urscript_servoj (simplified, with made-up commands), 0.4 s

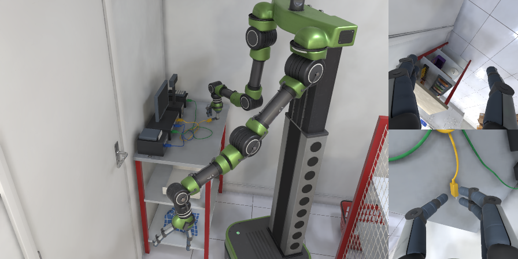R joints 71 -1 89 -1 -102 -4, 217 -602 908, 17 -40 -90, 35 -83 44, 19, tips 0 -19 145, 12 18 147, -12 18 147. L joints 18 42 31 -12 -84 -12, 688 442 951, 45 16 -88, -89 4 -45, 126, tips 0 75 145, 12 -74 147, -12 -74 147. Torso joints 824. Base. Camera 838 1428 2116, -20 -83 -53, -97 24 0
right: servoj([1.2373, -0.0213, 1.5542, -0.0146, -1.7780, -0.0661])
right: rq_move(216)
right: set_thumb([0.000, -0.019, 0.145])
right: set_index([0.012, 0.018, 0.147])
right: set_middle([-0.012, 0.018, 0.147])
left: servoj([0.3102, 0.7350, 0.5469, -0.2160, -1.4611, -0.2088])
left: rq_move(0)
left: set_thumb([0.000, 0.075, 0.145])
left: set_index([0.012, -0.074, 0.147])
left: set_middle([-0.012, -0.074, 0.147])
set_torso([0.824])
set_base([0.000, 0.000, 0.0000])

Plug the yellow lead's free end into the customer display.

right: servoj([1.2324, -0.0010, 1.4632, -0.0136, -1.6955, -0.0688])
right: rq_move(215)
right: set_thumb([0.000, -0.020, 0.146])
left: servoj([0.3100, 0.7346, 0.5478, -0.2160, -1.4615, -0.2087])
set_base([0.000, 0.000, 0.0005])
